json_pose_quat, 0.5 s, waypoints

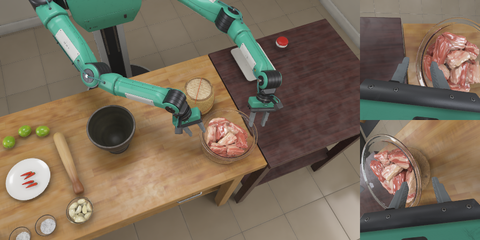R 786 176 149, 33 36 -87, -23 -87 -44, 50. L 845 431 152, 40 -23 -88, -25 -96 14, 45. Camera 1275 -126 1334, -42 19 -89, 37 93 3
{"right": {"position": [0.786, 0.176, 0.149], "rotation": [0.209, -0.956, 0.153, -0.139], "gripper": 0.050}, "left": {"position": [0.845, 0.431, 0.152], "rotation": [0.097, 0.965, -0.106, 0.219], "gripper": 0.045}}

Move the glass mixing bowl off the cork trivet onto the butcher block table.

{"right": {"position": [0.807, 0.198, 0.103], "rotation": [0.209, -0.956, 0.152, -0.139], "gripper": 0.037}, "left": {"position": [0.866, 0.419, 0.103], "rotation": [0.098, 0.965, -0.106, 0.219], "gripper": 0.038}}
